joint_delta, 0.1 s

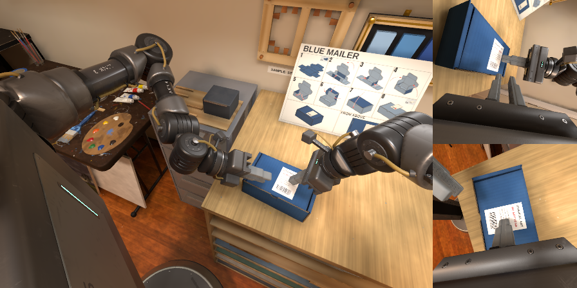R joints 100 14 -119 84 -41 28 -120, 553 -31 75, -15 43 -89, 94 33 0, 0. L joints 83 29 -119 136 12 -66 -20, 467 16 122, 67 -58 -47, 17 -49 85, 16. Torso joints 763. Base. Camera 205 -134 584, 39 52 -76, 77 -63 -3

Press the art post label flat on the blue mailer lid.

R500500500501500499500500 L499500501500501499498500 B500500500
